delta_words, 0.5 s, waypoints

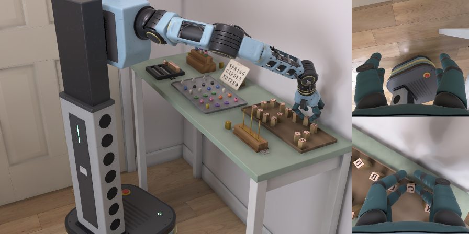R 479 759 1445, 26 88 40, 84 0 -55, 14, tips 19 -15 131, 19 15 131, -19 17 131, -19 -16 131. L -451 1161 1969, 0 100 0, 96 0 30, 112, tips 19 66 131, 19 -66 131, -19 -66 131, -19 66 131. Base. Camera 1626, -1 47 88, 100 1 0

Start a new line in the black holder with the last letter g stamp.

R up 25 close 10t500500500i500500500m500497500r500501500 L right 0 tipaway 0 B500500500
